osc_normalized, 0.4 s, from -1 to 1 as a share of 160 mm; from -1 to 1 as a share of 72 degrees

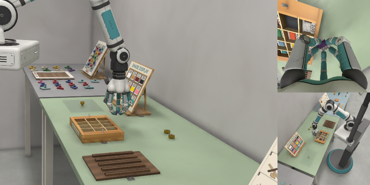R 508 242 939, 1 0 -100, 94 -34 1, 33, tips 0 -24 145, 22 -7 146, 14 20 146, -14 20 146, -24 -8 146. Base. Camera 515 -1425 1394, 5 98 -21, 100 -4 6

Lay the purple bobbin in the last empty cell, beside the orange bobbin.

[-0.579, -0.069, -0.037, -0.002, 0.005, 0.452, 0.77, 0.000, 0.000, 0.000, 0.000, 0.000, 0.000, 0.007, 0.002, 0.001, 0.000, 0.000, 0.000, 0.000, 0.000, 0.000, 0.000, 0.000, 0.000]
